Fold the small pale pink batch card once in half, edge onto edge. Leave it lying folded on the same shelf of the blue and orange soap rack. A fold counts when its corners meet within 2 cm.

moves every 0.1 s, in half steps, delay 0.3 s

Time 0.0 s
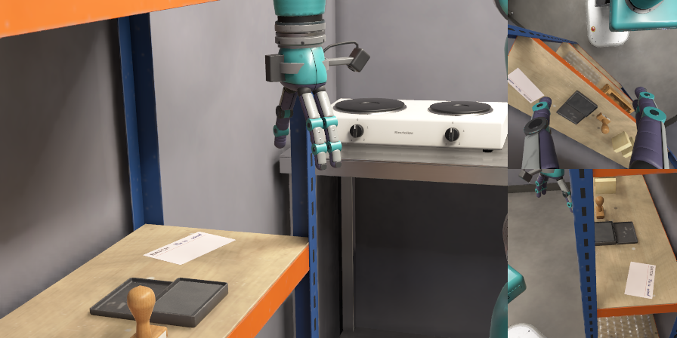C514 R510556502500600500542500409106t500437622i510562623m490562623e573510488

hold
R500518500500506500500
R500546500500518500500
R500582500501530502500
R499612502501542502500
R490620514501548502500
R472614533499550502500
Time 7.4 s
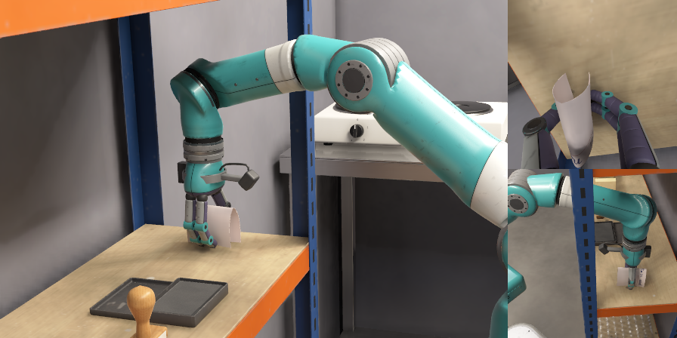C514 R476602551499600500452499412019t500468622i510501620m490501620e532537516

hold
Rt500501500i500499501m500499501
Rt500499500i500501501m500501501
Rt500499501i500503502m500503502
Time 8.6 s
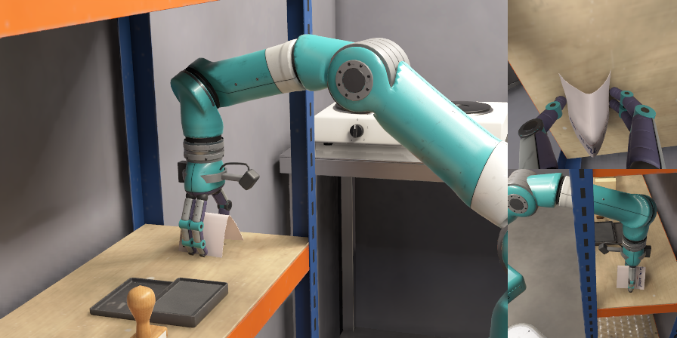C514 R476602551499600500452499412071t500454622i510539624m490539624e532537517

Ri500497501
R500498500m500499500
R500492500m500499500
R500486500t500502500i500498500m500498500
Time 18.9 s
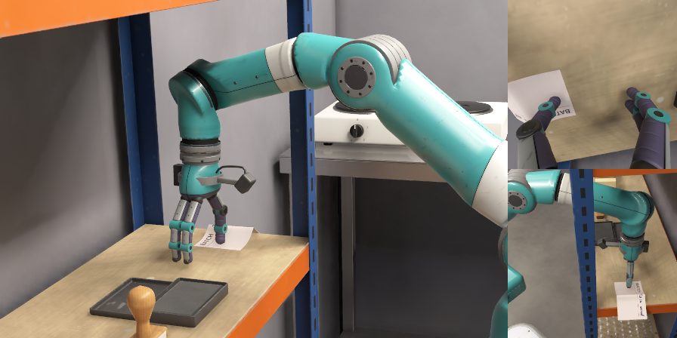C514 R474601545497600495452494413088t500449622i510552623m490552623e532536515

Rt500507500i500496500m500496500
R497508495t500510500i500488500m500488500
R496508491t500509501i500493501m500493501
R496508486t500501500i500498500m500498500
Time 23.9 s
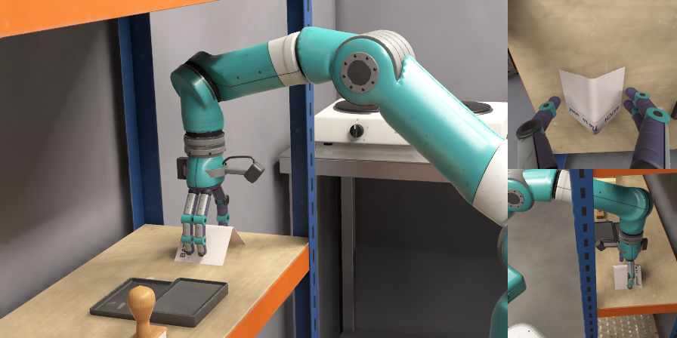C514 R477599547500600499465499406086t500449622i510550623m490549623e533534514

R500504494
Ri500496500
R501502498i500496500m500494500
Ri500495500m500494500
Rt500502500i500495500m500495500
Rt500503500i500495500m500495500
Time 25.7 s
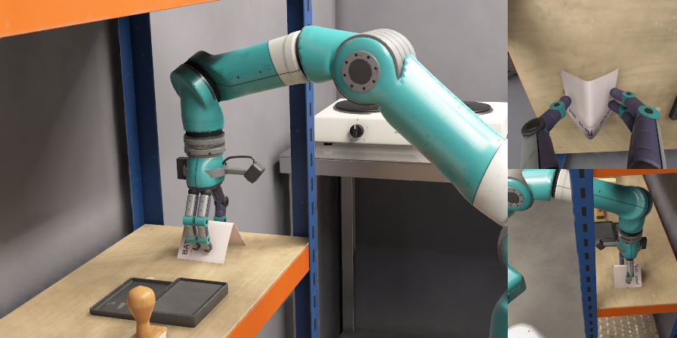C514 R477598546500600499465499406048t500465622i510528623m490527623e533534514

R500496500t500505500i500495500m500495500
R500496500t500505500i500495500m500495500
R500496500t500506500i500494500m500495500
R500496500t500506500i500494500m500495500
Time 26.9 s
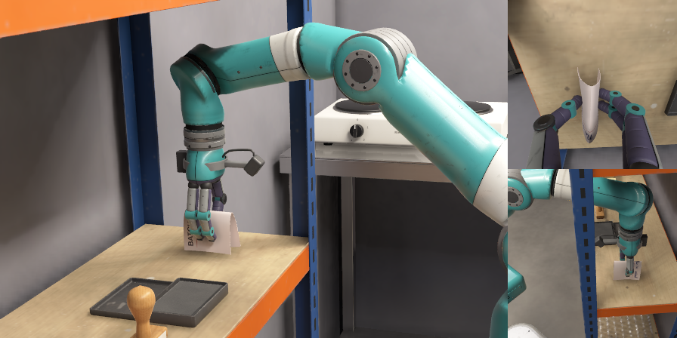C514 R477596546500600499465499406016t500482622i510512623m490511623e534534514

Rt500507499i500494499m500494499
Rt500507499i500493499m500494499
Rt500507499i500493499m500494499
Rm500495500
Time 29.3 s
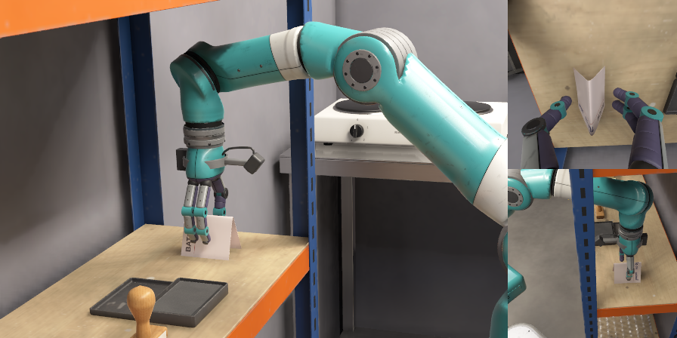C514 R477595546500600499465499406055t500465622i510534623m490534623e534534514

R497496503500502500500
Rt500505500i500495500m500495500
Rt500505500i500495500m500495500
Rt500505500i500495500m500495500
Rt500506500i500495500m500495500
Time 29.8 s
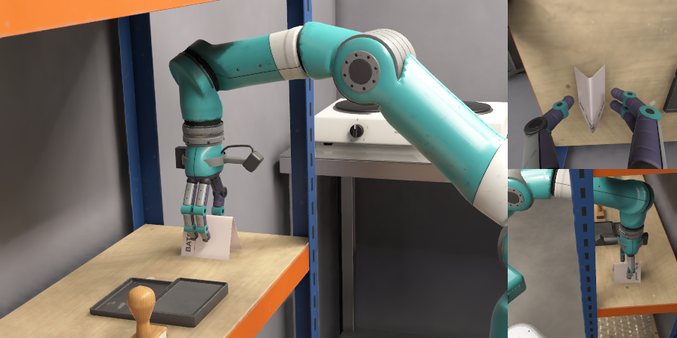C514 R476595547500600499464499407046t500469623i510530623m490529623e533534514

Rt500506500i500495500m500495500
Rt500506500i500495500m500495500
Rt500506500i500495500m500495500
Rt500506500i500495500m500495500
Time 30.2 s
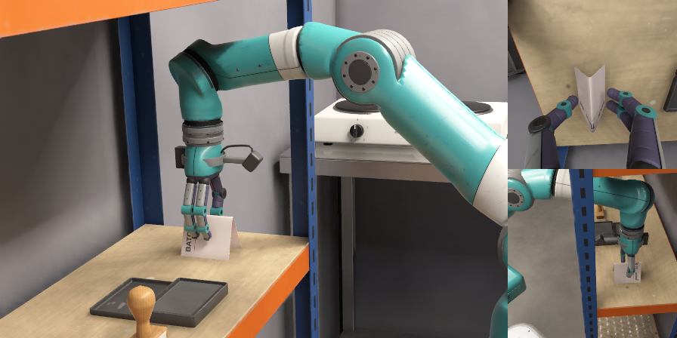C514 R476595547500600499464499407034t500476623i510524623m490524623e533534514

Rt500506500i500495500m500495500
Rt500506500i500495500m500495500
Rt500506500i500495500m500495500
R500498500t500506500i500495500m500495500
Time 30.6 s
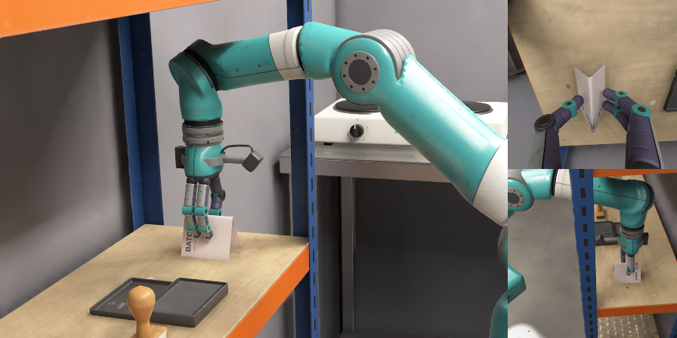C514 R476595547500600499464499407021t500483623i510519623m490518623e533534514

R500496500t500506500i500495500m500495500
R500496500t500506500i500495500m500495500
R500496500t500507499i500494500m500494500
R500496500t500507499i500494500m500494500
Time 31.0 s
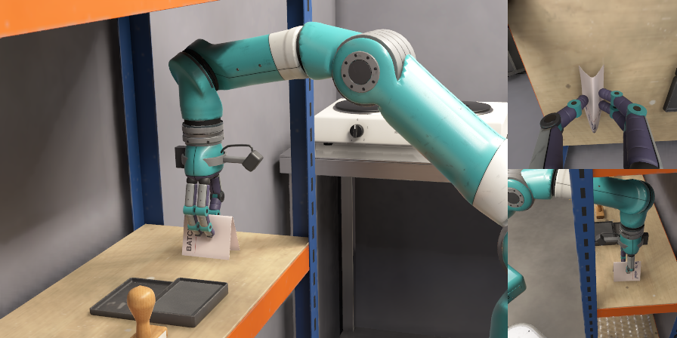C514 R476594547500600499464499407011t500489623i510514623m490513623e533534514

R500496500t500507499i500494499m500494499
R500496500t500507499i500493499m500493499
Ri500493499m500493499
Rt500502499
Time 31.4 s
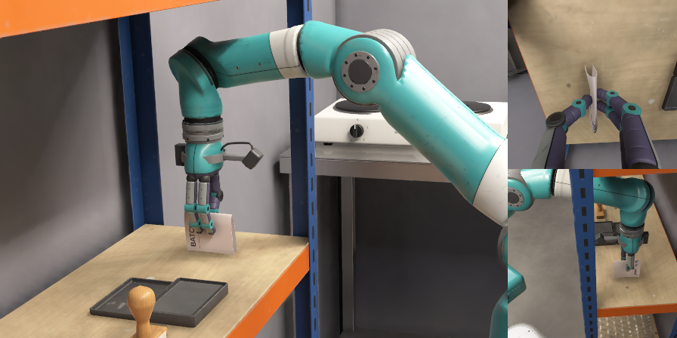C514 R476593547500600499464499407000t500494623i510509624m490509624e533534514

Ri500492499m500492499
Rm500496498
Rt500508497i500495498m500495498
Rt500513495i500493496m500492496
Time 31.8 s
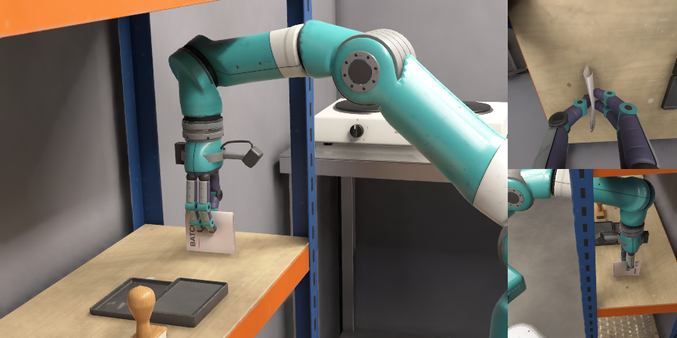C514 R476593547500600499464499407000t500493624i510506625m490507625e533534514

Rt500516493i500491495m500489495
hold
R501498498512500495500
R499498496526500491500
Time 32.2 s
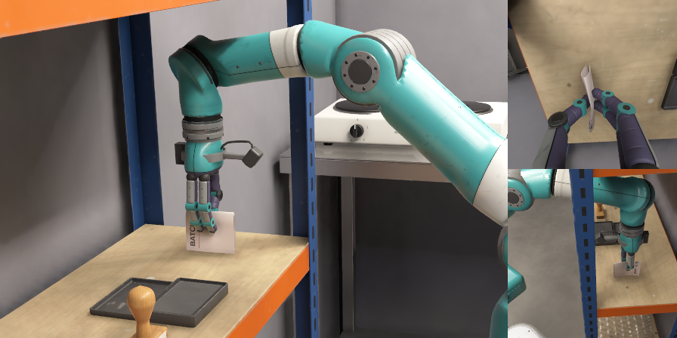C514 R476593547500600499464499407000t500494624i510506625m490506625e533534514

R497500495533500487500
R497502495535500487500
R497504497535500487500
R499506496535500487500
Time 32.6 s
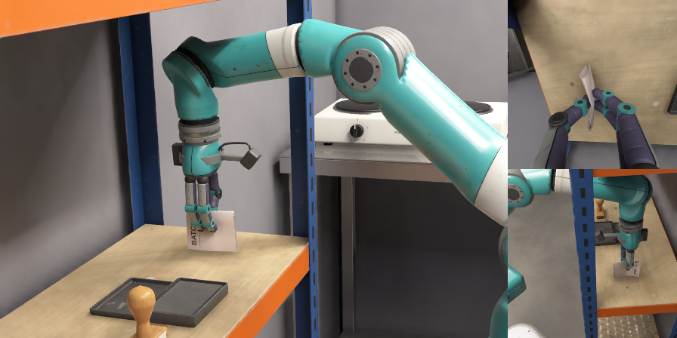C514 R476593546505599513464514408000t500495624i510506624m490506625e532533510

R501508498535500487500
R500508500535500487500
R500508500534500485500
R500510500534500485500
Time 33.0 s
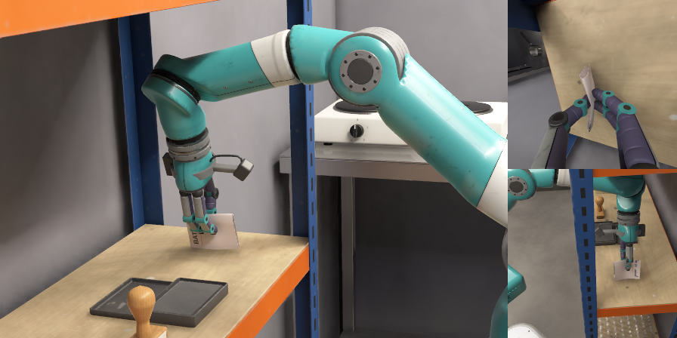C514 R476594546514592537467540414000t500495624i510506624m490506625e530533504

R500512500535500487500
R500514500532500489500
R500508500523500492500
R498504499
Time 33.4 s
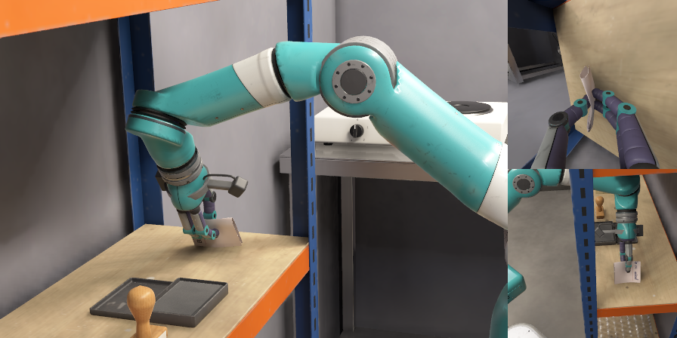C514 R477596547522579558472562427000t500495624i510506624m490506624e526535499

R500500500
hold
Rt500514493m500490495
R501498498t500505496i500498497m500497497
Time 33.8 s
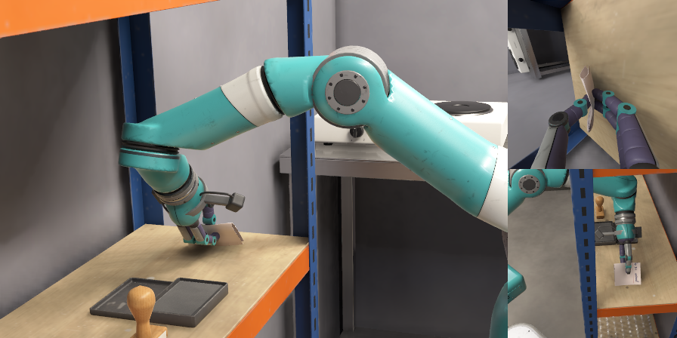C514 R476597547525571565474570433000t500495624i510506624m490506624e524537498

R499496498t500487499i500513499m500513499
R497492495t500474499i500524499m500524499
R496492493t500472499i500526499m500526499
R495490488m500517499
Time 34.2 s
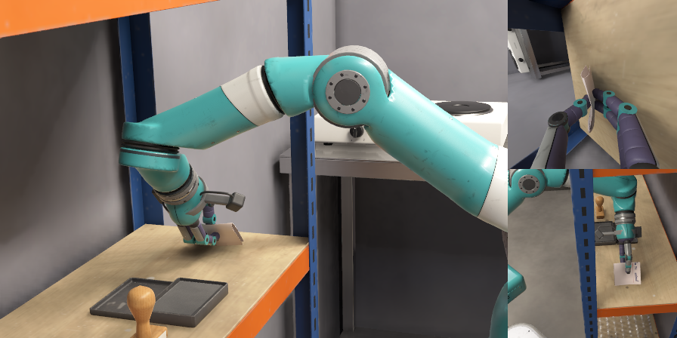C514 R476596547525571565474570433002t500493623i510508623m490509623e524537497

R494490484t500492499i500509500m500508500
R493490481t500498500i500503500
R493488481
R495488482
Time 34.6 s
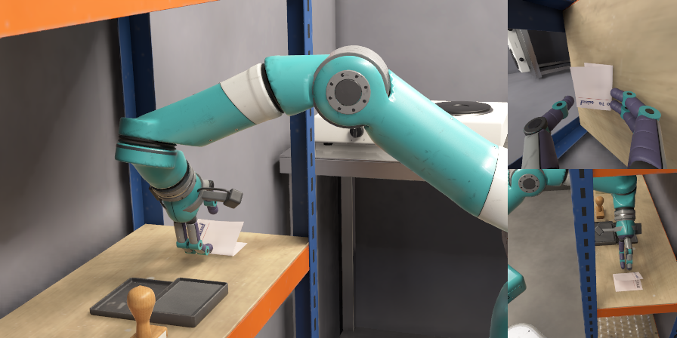C514 R476594544525571565474570433052t500466622i510533623m490532623e524537496

R494490486498500499500
R497490495489500503500
R501492504477500508500
R505492512469500512500
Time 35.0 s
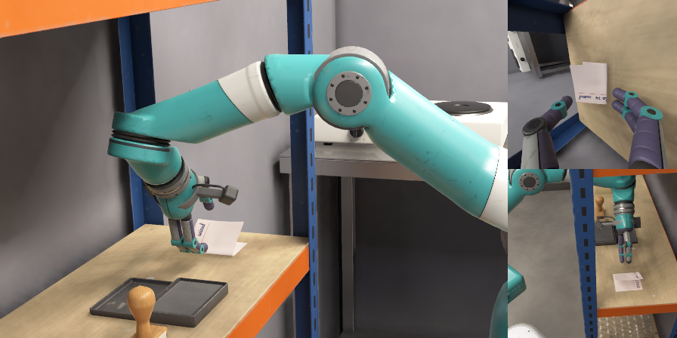C514 R474592541525572565474570433053t500466622i510533623m490533623e524537495

R506496514467500513500
R506500516467500513500
R508500517467500513500
R507500519469500512500
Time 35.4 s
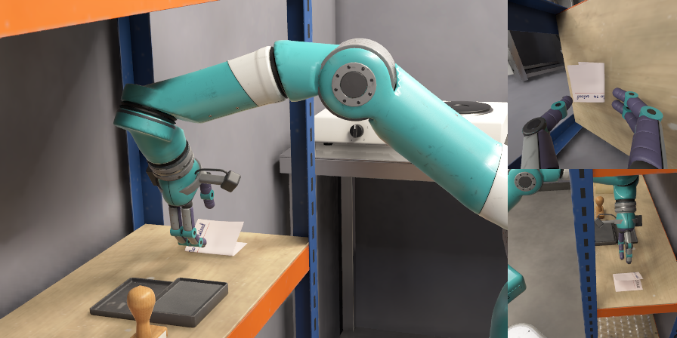C514 R475591542520584550470554421053t500466622i510533623m490533623e527534499

R507502521469500512500
R508504521468500511500
R510504524467500513500
R510504524467500513500
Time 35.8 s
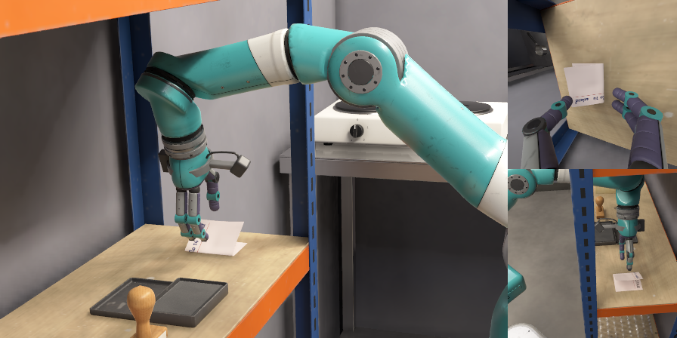C514 R476592545512595530466532412053t500466622i510533623m490533623e531533505

R507504525469500512500
R506504516481500509500
R502502507493500504500
hold
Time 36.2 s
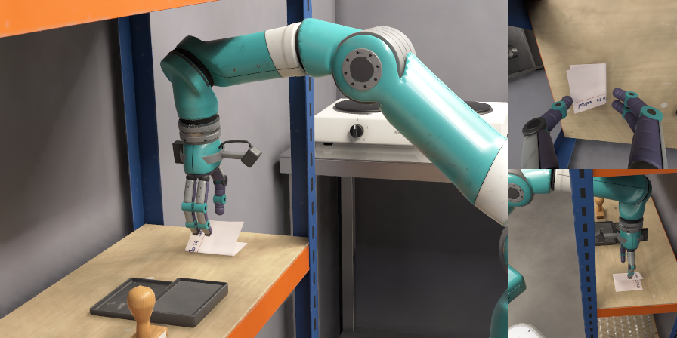C514 R478592550503600508464508407053t500466622i510533623m490533623e533534513

hold
hold
R508508517500496500500
R514516529500494500500
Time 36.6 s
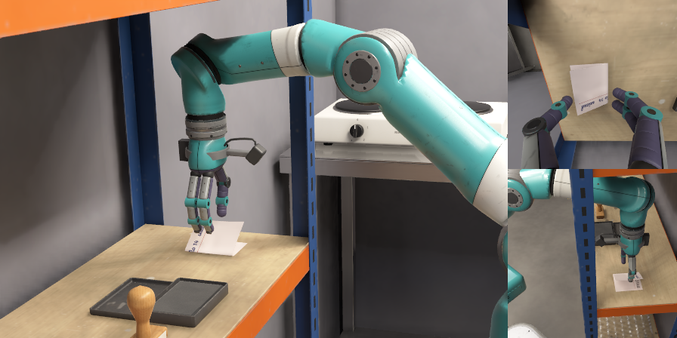C514 R478593551501600504464504407053t500466622i510533623m490533623e534534514

R511526526
R504530509
R500530500
R500528500
R500524500
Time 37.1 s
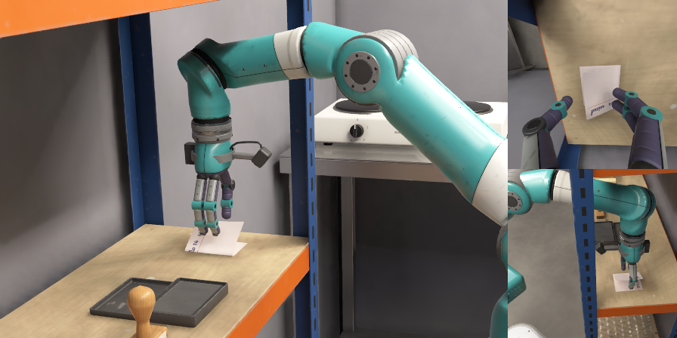C514 R480596555501600504467504406053t500466622i510533623m490533623e534535517

R500520500
R500512500
R500506500
R500492500i500501501
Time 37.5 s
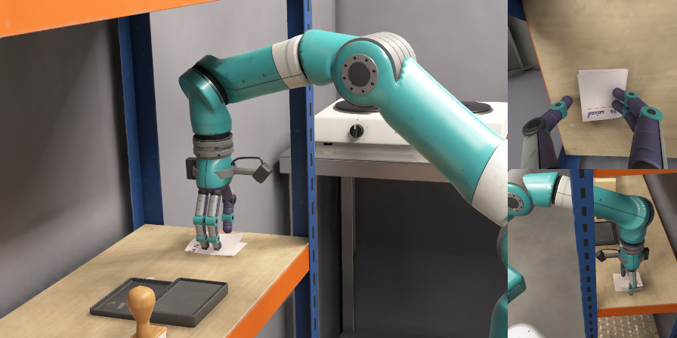C514 R480602555501600504467504406052t500466622i510533623m490533623e534535517

R502478499
R523476492
R539486486
R534504489
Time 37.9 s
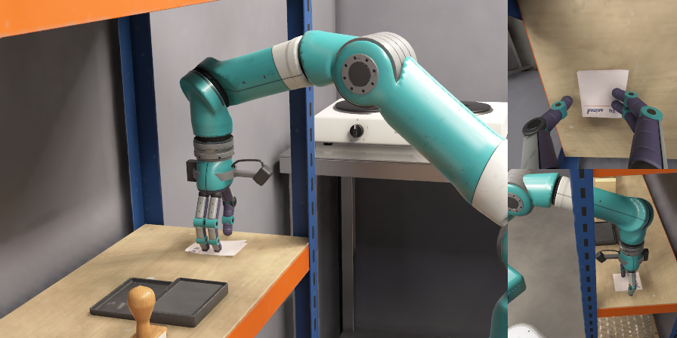C514 R480601555501600504467504406053t500466622i510533623m490533623e534535517

R514520494
R501526498
R500520500
R500512500
